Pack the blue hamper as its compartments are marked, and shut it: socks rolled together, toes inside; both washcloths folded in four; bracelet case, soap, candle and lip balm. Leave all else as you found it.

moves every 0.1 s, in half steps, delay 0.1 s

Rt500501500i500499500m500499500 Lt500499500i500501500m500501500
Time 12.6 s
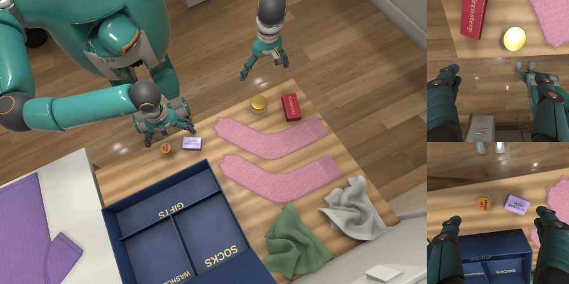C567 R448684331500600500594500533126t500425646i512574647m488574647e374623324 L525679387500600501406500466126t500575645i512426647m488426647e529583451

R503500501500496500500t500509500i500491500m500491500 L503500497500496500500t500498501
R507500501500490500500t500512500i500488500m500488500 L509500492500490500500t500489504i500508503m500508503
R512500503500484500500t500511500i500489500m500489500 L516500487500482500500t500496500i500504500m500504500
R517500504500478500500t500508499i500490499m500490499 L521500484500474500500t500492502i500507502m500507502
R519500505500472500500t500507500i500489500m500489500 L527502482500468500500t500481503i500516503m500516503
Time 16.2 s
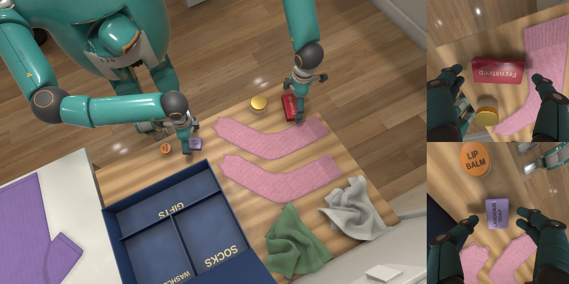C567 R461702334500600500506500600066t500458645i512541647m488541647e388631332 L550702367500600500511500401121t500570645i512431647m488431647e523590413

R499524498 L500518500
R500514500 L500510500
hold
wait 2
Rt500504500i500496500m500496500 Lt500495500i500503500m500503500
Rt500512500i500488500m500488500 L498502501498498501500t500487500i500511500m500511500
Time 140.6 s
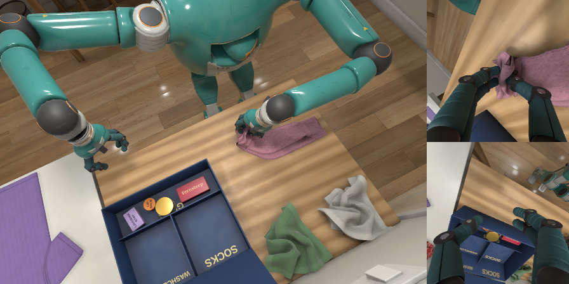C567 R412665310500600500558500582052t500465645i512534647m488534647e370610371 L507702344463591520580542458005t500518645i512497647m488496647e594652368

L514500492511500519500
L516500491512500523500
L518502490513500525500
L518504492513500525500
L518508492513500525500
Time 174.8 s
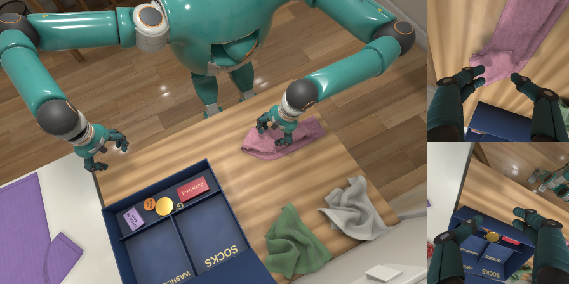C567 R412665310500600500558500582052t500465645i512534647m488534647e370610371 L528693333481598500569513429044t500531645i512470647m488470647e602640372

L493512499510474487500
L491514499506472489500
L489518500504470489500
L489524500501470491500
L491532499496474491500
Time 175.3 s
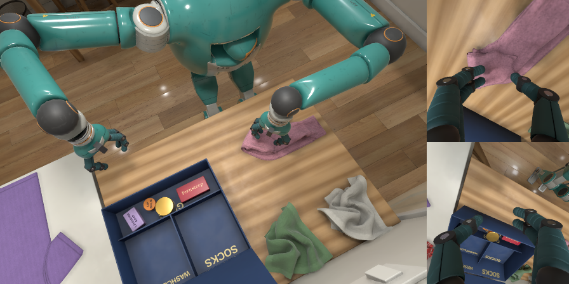C567 R412665310500600500558500582052t500465645i512534647m488534647e370610371 L526697333492600504587509451044t500531645i512470647m488470647e595640367

L494540502497484493500
L498540501
L500524500
hold
hold
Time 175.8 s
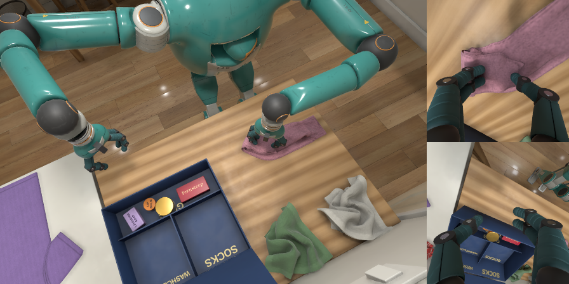C567 R412665310500600500558500582052t500465645i512534647m488534647e370610371 L525706333497600502593503463044t500531645i512470647m488470646e593643366

L500502500
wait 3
L500502500
L500504500i500499500
L500506500
L500506500m500499501
L500500500
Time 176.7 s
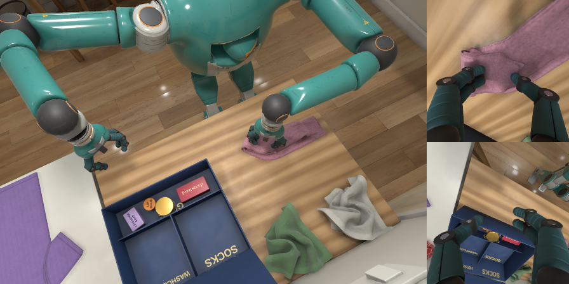C567 R412665310500600500558500582052t500465645i512534647m488534647e370610371 L524706333497600502593504463044t500531645i512470646m488470646e593644366

hold
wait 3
Li500499501
hold
L500502500502500504500
L502502499501500508500
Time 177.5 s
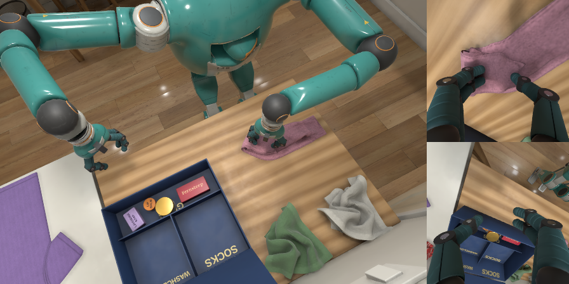C567 R412665310500600500558500582052t500465645i512534647m488534647e370610371 L524706333496600502593504463044t500531645i512470647m488470647e593644366

L502502499501500508500m500499499
L502502499503500507500
L500504500503500507500
L500504500503502507500
L500502500502502506500
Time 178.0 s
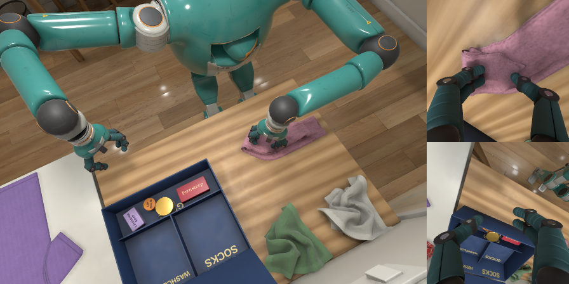C567 R412665310500600500558500582052t500465645i512534647m488534647e370610371 L525707333489599504592512463044t500531645i512470647m488470646e595646368

Li500499500m500500501
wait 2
L496502502501500502500t500495500i500505500m500505500
L493502503
L493502503502500504500i500506500m500505500
L493502503t500495500i500505500m500505500
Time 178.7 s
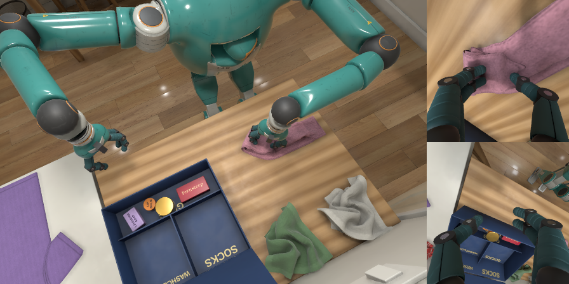C567 R412665310500600500558500582052t500465645i512534647m488534647e370610371 L524706333487599505592514463039t500529645i512473647m488473647e596646368

L494502502502500504500t500495500i500505500m500505500
L494502502502500506500t500495500i500505500m500505500
L494502502502500506500t500495500i500505500m500505500
L494502502502500506500t500495500i500505500m500505500
L494502502503500507500t500495500i500505500m500505500
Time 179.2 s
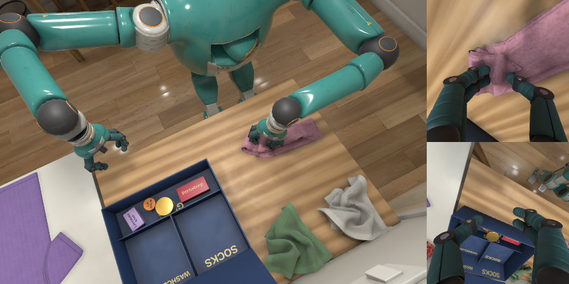C567 R412665310500600500558500582052t500465645i512534647m488534647e370610371 L522706334483598507591519463026t500523645i512480647m488480646e596647369

L494502502501500508500t500495500i500505500m500505500
L496502502502500510500t500495500i500505500m500505500
L496502502504500509500t500495500i500505500m500505500
L494502502t500495500i500505500m500505500
L493502503501500502500t500495500i500506500m500505500
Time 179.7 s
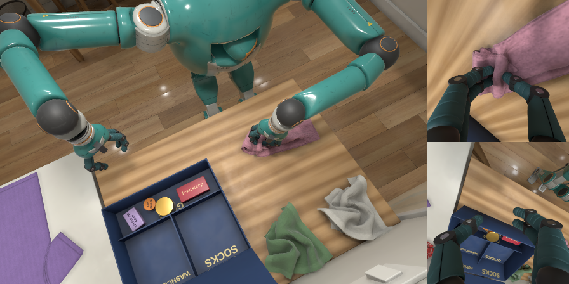C567 R412665310500600500558500582052t500465645i512534647m488534647e370610371 L521706334475596509589526464013t500516646i512486647m488487647e598649370

L493500503t500495500i500506500m500505500
L494500502t500494500i500506500m500505500
L494500501t500494499i500507499m500506499
Lt500498499i500508499m500506500
Li500508499m500507500
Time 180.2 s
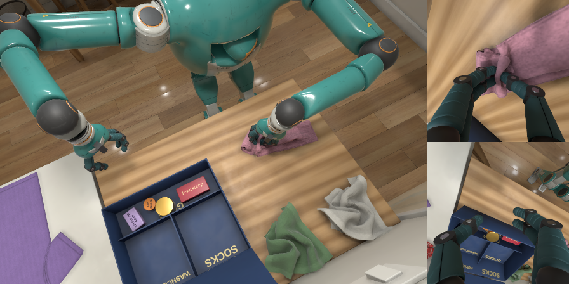C567 R412665310500600500558500582052t500465645i512534647m488534647e370610371 L520706335474596510589527464004t500513647i512491648m488491647e597650370

L500502500i500508499m500507499
Lt500495498i500505498m500504498
Lt500490497i500507497m500505497
Lt500487495i500509495m500507496
Lt500486495m500508496
hold
Lt500488495
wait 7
L500498500501500502500
L500494500502500506500
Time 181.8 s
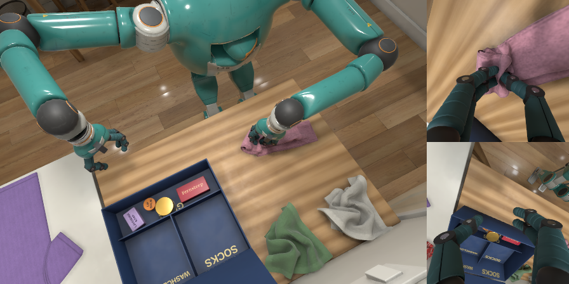C567 R412665310500600500558500582052t500465645i512534647m488534647e370610371 L519706335474596510589528464001t500512646i512494648m488494647e597650370

L502488499504500509500
L502484499505500511500
L502484499506500513500
L502484499506500515500
L504482498506500519500
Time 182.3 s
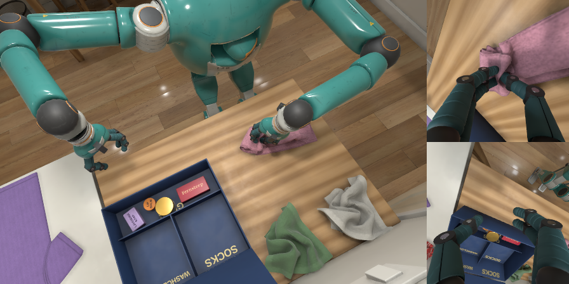C567 R412665310500600500558500582052t500465645i512534647m488534647e370610371 L519702335465593514586538465000t500512646i512494648m488495647e599650371

L506484498507500521500
L506488498508500518500
L504492498506500513500
L502498499503500507500
hold
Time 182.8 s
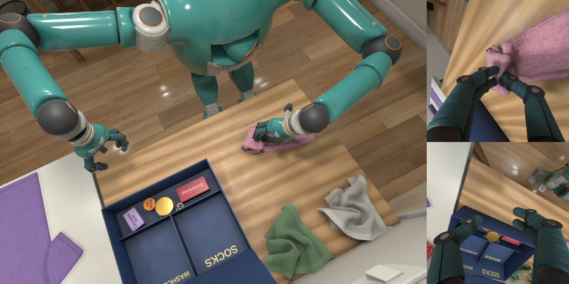C567 R412665310500600500558500582052t500465645i512534647m488534647e370610371 L520699335451585519579553468000t500511646i512494648m488495647e603654375

hold
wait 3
L500500500500496500500
L499500498501492502500
L499500498502488504500
L497502499502484506500
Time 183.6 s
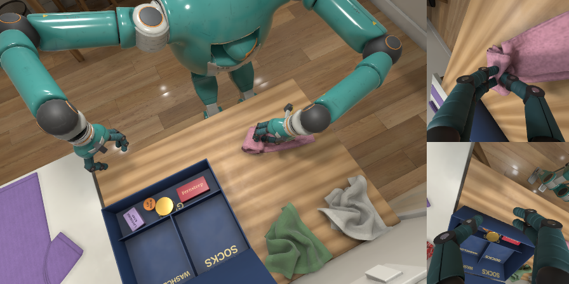C567 R412665310500600500558500582052t500465645i512534647m488534647e370610371 L520699334449584518579554472000t500511646i512494648m488495647e603654375

L497502499501482506500
L499502498501482506500
L500502500502482506500
L500504500502482506500
L500506500500482504500
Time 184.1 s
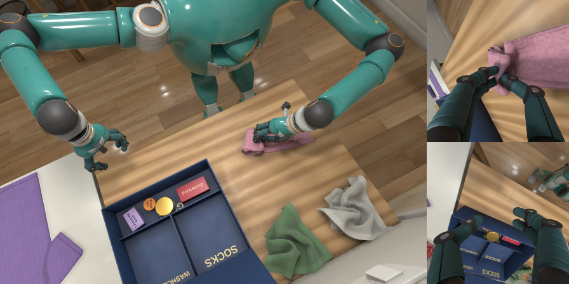C567 R412665310500600500558500582052t500465645i512534647m488534647e370610371 L519699334442581510580558486000t500511646i512494648m488495647e607656379

L501510502500482504500
L501514502502484504500
L500514500502488504500
L500512500499490503500
L501510502499492503500
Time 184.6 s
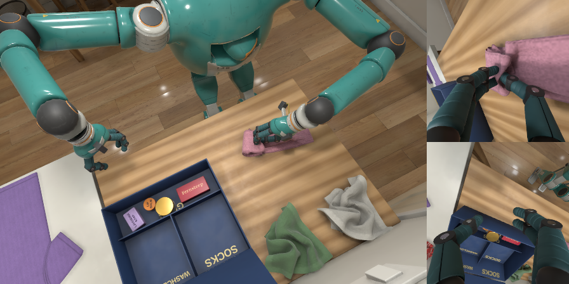C567 R412665310500600500558500582052t500465645i512534647m488534647e370610371 L519702334439579502579561498000t500511646i512494648m488495647e610658383

L500506500
hold
hold
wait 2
L500500500501500497500t500491496i500508496m500506497
L500498500t500498498i500500498m500499498
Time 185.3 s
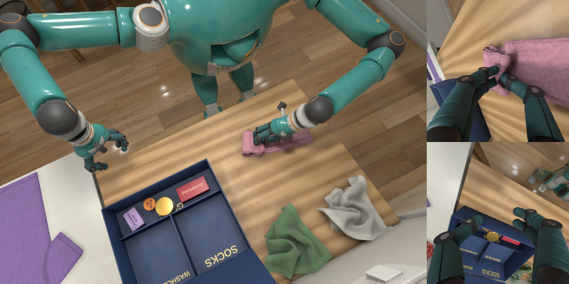C567 R412665310500600500558500582052t500465645i512534647m488534647e370610371 L519703334438578500578562500000t500511646i512494648m488495647e611660384

L502496499499500498500t500505499i500491498m500490499
L503496501499500498500t500508500i500488499m500488500
L503498501501500497500t500509500i500488499m500488500
L500498500501500497500t500505500i500493500m500494500
L500498500498500496500m500498500
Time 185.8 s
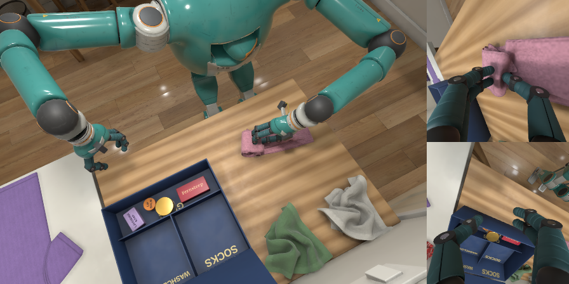C567 R412665310500600500558500582052t500465645i512534647m488534647e370610371 L520703334440580500580560500017t500518645i512484646m488484647e611658384

L500498500
L502496499501500497500i500500501
L502496499501500497500
hold
L500498500501500497500i500501500
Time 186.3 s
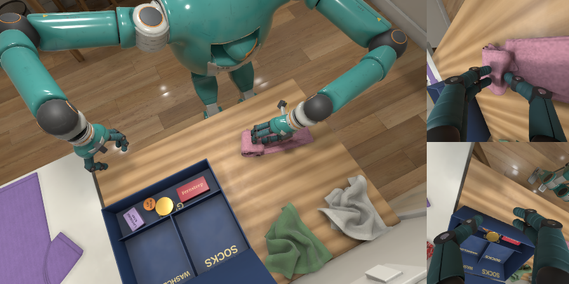C567 R412665310500600500558500582052t500465645i512534647m488534647e370610371 L520702334442581500581558500021t500520645i512481647m488482647e610657383

L502496499500500496500
hold
hold
hold
L509496501499500498500t500507501i500493500m500493500
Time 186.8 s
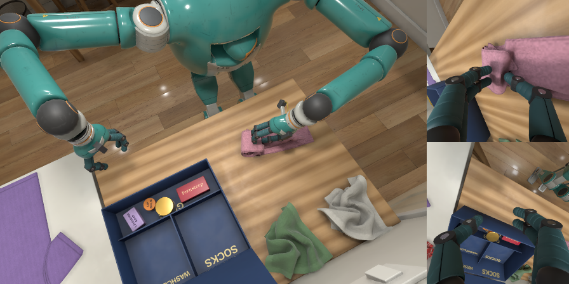C567 R412665310500600500558500582052t500465645i512534647m488534647e370610371 L520701334444583500583556500021t500520645i512482647m488482647e610656382

L515492500500500496500
L517482499500500489500t500506500
L515474500499500483500
L507466501501500478500
L501464502502500473500
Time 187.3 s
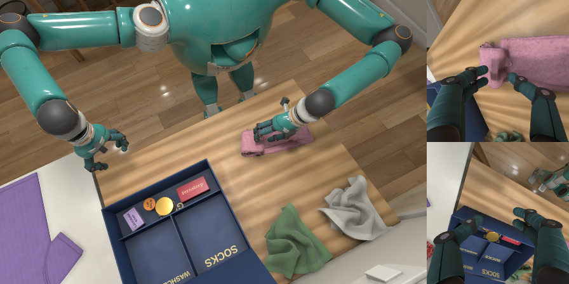C567 R412665310500600500558500582052t500465645i512534647m488534647e370610371 L524698334450587499587550499034t500526645i512475647m488475647e611651382

L496472500500500470500
L494482501500500470500
L488490498500500470500
L480494500501500471500
L470496502501500471500
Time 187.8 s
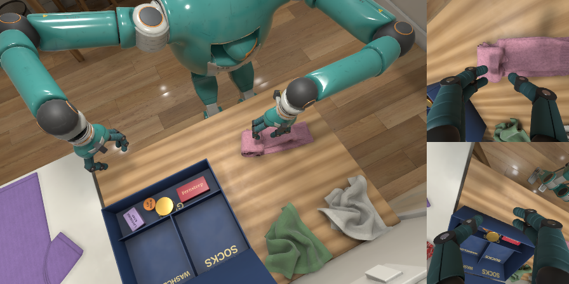C567 R412665310500600500558500582052t500465645i512534647m488534647e370610371 L524692334476597500597524500035t500527645i512475647m488475647e602640372

L465498500500500470500
L461498500499500472500
L459498500500500476500
L466500502500500480500
L477500501499500487500
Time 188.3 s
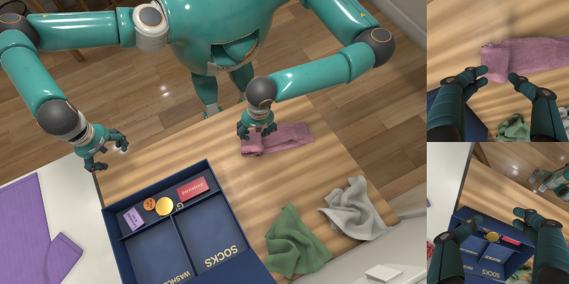C567 R412665310500600500558500582052t500465645i512534647m488534647e370610371 L515691334502600500600498500035t500527645i512475647m488475647e583633361

L489500500499500494500
L497500499
hold
hold
hold
L492508497500502496500t500503500i500497500m500497500
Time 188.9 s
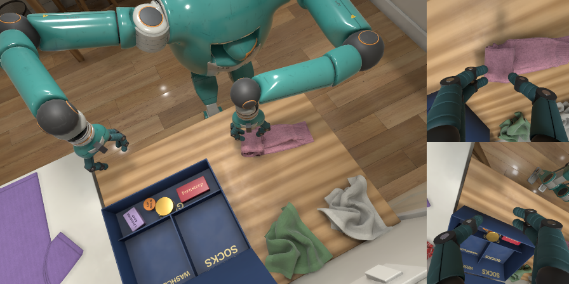C567 R412665310500600500558500582052t500465645i512534647m488534647e370610371 L512691334509600500600491500035t500527645i512475647m488475647e577632359

L485518496500504489500
L484530494499506483500m500497500
L487540495498506481500
L494546496499504487500
L501546497
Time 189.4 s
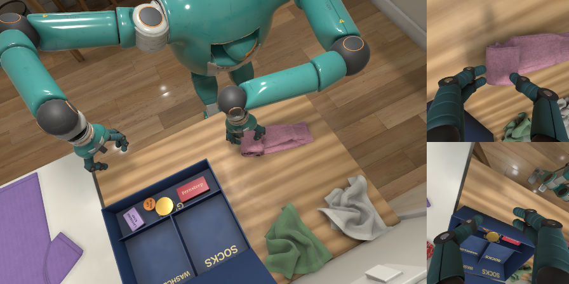C567 R412665310500600500558500582052t500465645i512534647m488534647e370610371 L509697333520598499598480496040t500529645i512472647m488472647e568633356

L504538500
L504526500
L502512499
hold
L501502502
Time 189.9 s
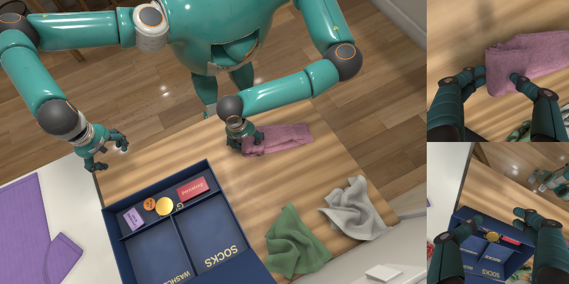C567 R412665310500600500558500582052t500465645i512534647m488534647e370610371 L510706333522598499598478495041t500530645i512472647m488472647e567638356

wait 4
L500502500
hold
L500504500t500500501
L500504500
L500504500
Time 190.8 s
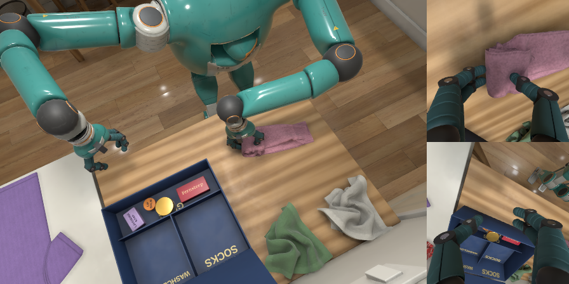C567 R412665310500600500558500582052t500465645i512534647m488534647e370610371 L510706333521598499598479495041t500530645i512472647m488472647e567638356

hold
hold
hold
L502500499499500498500t500493500i500506500m500505500
L504500498500500496500t500493499
L504500500499500494500t500493499m500505500
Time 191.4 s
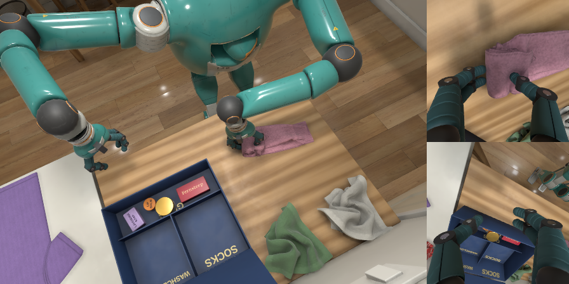C567 R412665310500600500558500582052t500465645i512534647m488534647e370610371 L510707333522598498597478495039t500529646i512473647m488472647e567639356

L503502501499500494500t500493500i500506500m500505500
L502502499500500496500t500495500i500506500m500505500
L504500498499500494500t500495500i500506500m500505500
L504500500499500492500t500494500i500506500m500505500
L504500500499500492500t500494500i500506500m500505500
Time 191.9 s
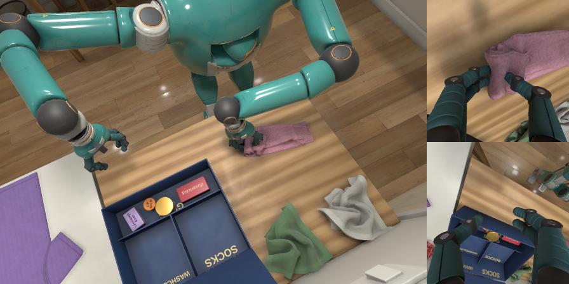C567 R412665310500600500558500582052t500465645i512534647m488534647e370610371 L511707333528596498596472495022t500520646i512481647m488479647e565638356

L504500500501500491500t500494500i500506500m500506500
L504502498501500491500t500494499i500507499m500506499
L504502498500500489500t500493499i500507499m500506499
L504500500500500489500t500493499i500507499m500506499
L503500501499500494500t500498499i500507499
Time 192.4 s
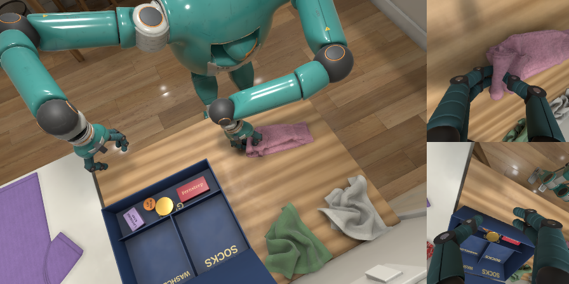C567 R412665310500600500558500582052t500465645i512534647m488534647e370610371 L512707332536593498593464495010t500514646i512487647m488485647e561637355

Li500503499m500506500
hold
Lm500506500
Lt500497499m500507499
Lm500508499
